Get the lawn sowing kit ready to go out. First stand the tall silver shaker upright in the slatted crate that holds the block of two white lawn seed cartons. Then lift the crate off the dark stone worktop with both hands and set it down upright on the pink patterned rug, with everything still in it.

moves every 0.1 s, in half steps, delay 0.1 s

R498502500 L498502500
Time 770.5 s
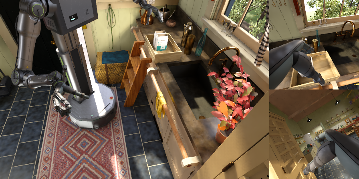C546 R439650372589517458468456416114t518487647i525624648m505625649r485625645l467623622e325683448 L549664614520588456405506469114t518513647i525376648m505376649r485375645l467377622e491577700

E506490
E522465
E542431
E560402
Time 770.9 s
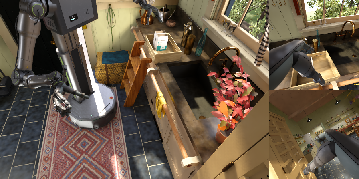C546 R439650372589517458468456416114t518487647i525624648m505625649r485625645l467623622e326683448 L549664614520588456405506469114t518513647i525376648m505376649r485375645l467377622e491576699

E569388
E566394
E551418
hold
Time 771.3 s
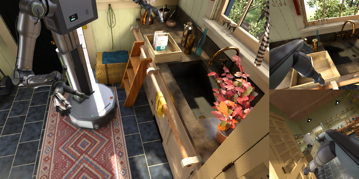C546 R439650372589517458468456416114t518487647i525624648m505625649r485625645l467623622e326683448 L549664614520588456405506469114t518513647i525376648m505376649r485375645l467377622e491576699

hold
hold
hold
hold
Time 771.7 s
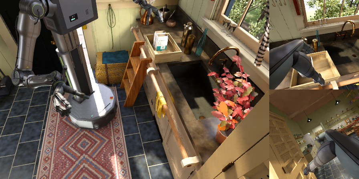C546 R439650372589517458468456416114t518487647i525624648m505625649r485625645l467623622e326683448 L549664614520588456405506469114t518513647i525376648m505376649r485375645l467377622e491576699

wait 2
L513502510499494497500
L532504521497488497500
L556508537496480494500
L575510549495474491500
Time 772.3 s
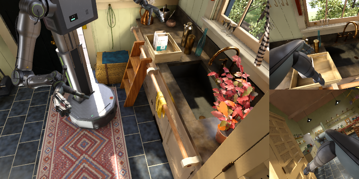C546 R439650372589517458468456416114t518487647i525624648m505625649r485625645l467623622e326683448 L553664617523587456407507465114t518513647i525376648m505376649r485375645l467377622e490579700

L592512560493470491500
L601512566493466491500
L606514570493464491500
L606514570493462491500
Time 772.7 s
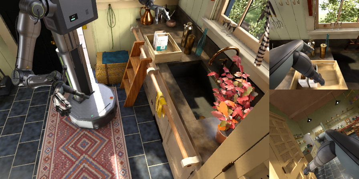C546 R439650372589517458468456416114t518487647i525624648m505625649r485625645l467623622e326683448 L570666627535584458415509448114t518513647i525376648m505375649r485375645l467377622e487594705

L608514571494462489500
L608516571494462489500
L608518571495462491500
L608518569494460493500
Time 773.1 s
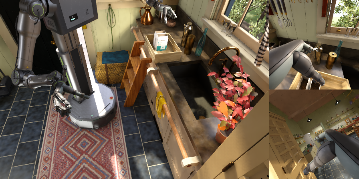C546 R439650372589517458468456416114t518487647i525624648m505625649r485625645l467623622e326683448 L590669640548580464430510430114t518513647i525376648m505375649r485375645l467377622e487614703

L608516569494460493500
L607514566495460496500
L602514562496460499500
L595512553495462502500
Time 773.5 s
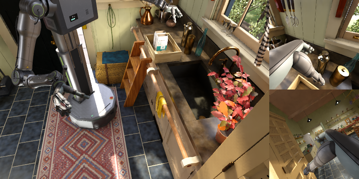C546 R439650372589517458468456416114t518487647i525624648m505625649r485625645l467623622e326683448 L610672653556578473448508415114t518513647i525376648m505375649r485375645l467377622e493631694

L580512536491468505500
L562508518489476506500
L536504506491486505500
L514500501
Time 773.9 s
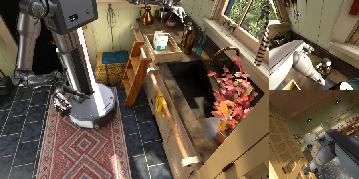C546 R439650372589517458468456416114t518487647i525624648m505625649r485625645l467623622e325683448 L625674659557579478464501407114t518513647i525376648m505375649r485375645l467377622e504639680

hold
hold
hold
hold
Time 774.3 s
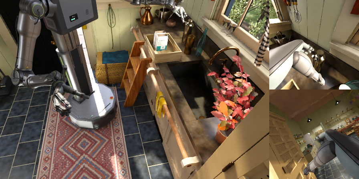C546 R439650372589517458468456416114t518487647i525624648m505625649r485625645l467623622e325683448 L626674659557579479465500406114t518513647i525376648m505375649r485375645l467377622e506639678

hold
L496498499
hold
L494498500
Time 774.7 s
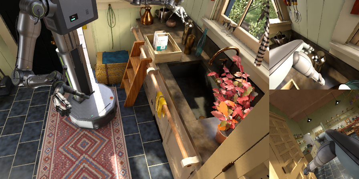C546 R439650372589517458468456416114t518487647i525624648m505625649r485625645l467623622e325683448 L626674659557579479465500406114t518513647i525376648m505375649r485375645l467377622e506639678

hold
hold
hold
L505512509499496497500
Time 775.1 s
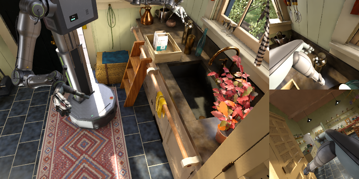C546 R439650372589517458468456416114t518487647i525624648m505625649r485625645l467623622e325683448 L625674659557579479465500406114t518513647i525376648m505375649r485375645l467377622e506639678

L517528517499492497500
L531548530498488495500
L543562532498486493500
L552576527498486493500
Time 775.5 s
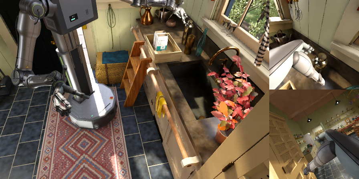C546 R439650372589517458468456416114t518487647i525624648m505625649r485625645l467623622e325683448 L630679662560578481470500405114t518513647i525376648m505375649r485375645l467377622e507642675

L557578514498490493500
L553570502
L543556494
L530540490
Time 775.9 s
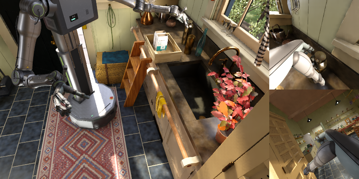C546 R439650372589517458468456416114t518487647i525624648m505625649r485625645l467623622e325683448 L640693665563576483474499403114t518513647i525376648m505375649r485375645l467377622e513648661

L518528492
L510516496
hold
hold
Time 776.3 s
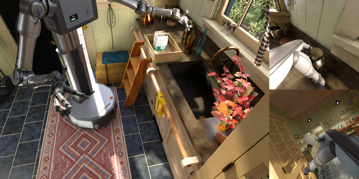C546 R439650372589517458468456416114t518487647i525624648m505625649r485625645l467623622e325683448 L644698664563576483475499403114t518513647i525376648m505375649r485375645l467377622e517648652

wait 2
Lt500497501i500503501m500503500r500504500l500502501
Lt500495501i500505501m500505500r500505500l500503502
Lm500505500r500505500
Lt500495500i500504500m500505500r500505500l500502501
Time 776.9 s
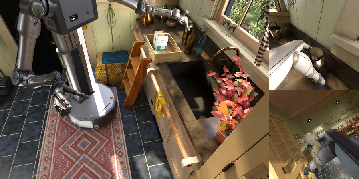C546 R439650372589517458468456416114t518487647i525624648m505625649r485625645l467623622e325683448 L644698664563576483475500403113t518510648i525379649m505378649r485378645l467379623e518648651

Lt500495500i500504500m500505500r500505500l500503502
Lt500496500i500504500m500505500r500505500l500505502
Lt500495500i500504500m500505500r500505500l500504502
Lt500496500i500503500m500505500r500505500l500501500
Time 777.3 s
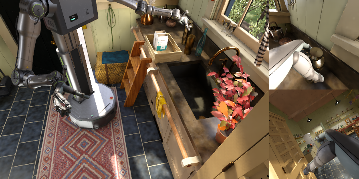C546 R439650372589517458468456416114t518487647i525624648m505625649r485625645l467623622e325683448 L644698664563576483475500403100t518503648i525385650m505385649r485385645l467384626e518648651

Lt500496500i500503500m500505500r500505500l500501501
Lt500496500i500503500m500505500r500505500l500503501
Lt500496500i500503500m500505500r500505500l500504502
Lt500496500i500503500m499500500r500505500l500502501
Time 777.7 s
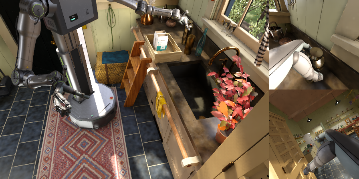C546 R439650372589517458468456416114t518487647i525624648m505625649r485625645l467623622e325683448 L644698664563576483475500403090t518498648i525390650m505391649r485391645l467388628e518648651

Lt500496500i500503500m500499500r500505500l500504502
Lt500496500i500503500m500498500r500505500l500506501
Lt500496500i500503500r500505500l500504501
Lt500496500i500498500r500505500l500504500
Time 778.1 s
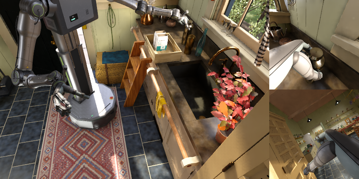C546 R439650372589517458468456416114t518487647i525624648m505625649r485625645l467623622e325683448 L644698664563576483475500403084t518493648i525393650m505391649r485398645l467394630e518648651

Lt500490500i500504500m500503500r500498500l500499500
Lt500478499i500510500m500507500
Lt501468496i500516500m500509499
Lt501470496r500504500
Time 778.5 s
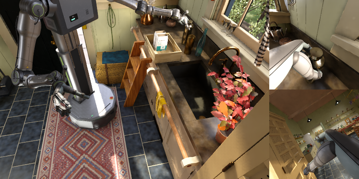C546 R439650372589517458468456416114t518487647i525624648m505625649r485625645l467623622e325683448 L644698664563576483475500403080t518490648i525393649m505392649r485397645l467395630e518648651

L496490500t501469495i500518499m500511499r500506500l500502500
L494474498r500506500
L488454491500498500500
L480434479500496500500r501506500
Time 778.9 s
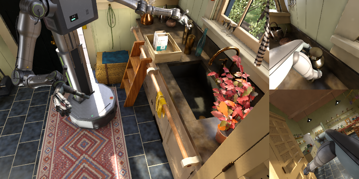C546 R439650372589517458468456416114t518487647i525624648m505625649r485625645l467623622e325683448 L644696664563576484475500403078t518489648i525394649m505392649r485398645l467396630e517648652

L465420463500492500500
L453414445500490500500
L442414430500490500500
L433422420500492500500
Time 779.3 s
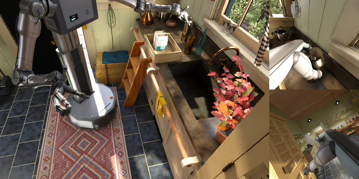C546 R439650372589517458468456416114t518487647i525624648m505625649r485625645l467623622e325683448 L638682657564576487480500402078t518489648i525394649m505392649r485399645l467396630e515647658

L427430413500494500500
L422440409
L419446406
L417452405499506502500
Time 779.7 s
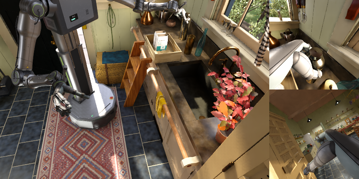C546 R439650372589517457468456416114t518487647i525624648m505625649r485625645l467623622e325683448 L626670642565576490484501401078t518489648i525394649m505392649r485399645l467396630e513649660

L416456407499510502500
L414462408499514502500
L412468407500520500500
L409474408500526500500
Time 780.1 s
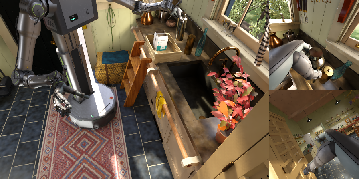C546 R439650372589517457468456416114t518487647i525624648m505625649r485625645l467623622e325683448 L611662625564576487479501402078t518489648i525394649m505392649r485399645l467396630e511652659

L412478413500532500500
L416486424499538502500
L427496439499544502500
L439504454497546501500
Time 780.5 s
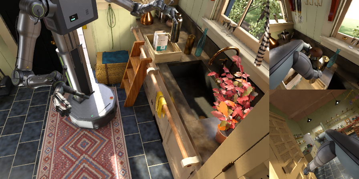C546 R439650372589517458468456416114t518487647i525624648m505625649r485625645l467623622e325683448 L596659610560576475460501408078t518489648i525394649m505392649r485399645l467396630e507657660

L450512469497546501500
L459516479499546502500
L467518487500546500500
L471520491500546500500
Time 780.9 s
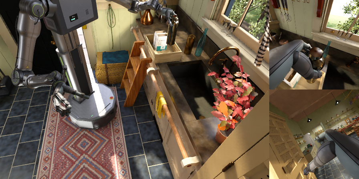C546 R439650372589517458468456416114t518487647i525624648m505625649r485625645l467623622e325683448 L587661603550576459437500423078t518489648i525394649m505392649r485399645l467396630e501654671

L474524494498546499500
L478526500497546501500
L481528503499546502500
L485530505500546500500
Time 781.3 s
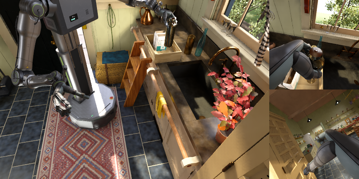C546 R439650372589517458468456416114t518487647i525624648m505625649r485625645l467623622e325683448 L583665602537576447418500443078t518489648i525394649m505392649r485399645l467396630e495645684

L487534506500546500500
L490536509498544499500
L492536510498544499500t502469496i499518500
L494538510498544499500
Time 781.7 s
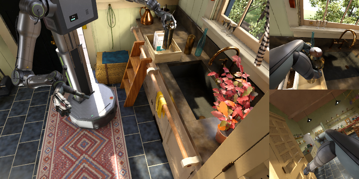C546 R439650372589517458468456416114t518487647i525624648m505625649r485625645l467623622e325683448 L580672602520576438405500468078t518489648i525394649m505392649r485399645l467396630e490636693

L496544511501538498500
L497556512499528497500
L496562509499518497500
L497562507
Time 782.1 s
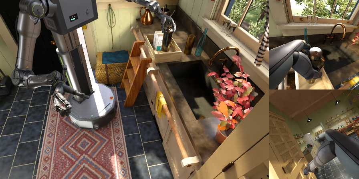C546 R439650372589517458468456416114t518487647i525624648m505625649r485625645l467623622e325683448 L579681604507576435401500490078t519490648i524394649m504393649r485399645l467396630e487636696

L496548505500502500500
L497526503
hold
hold
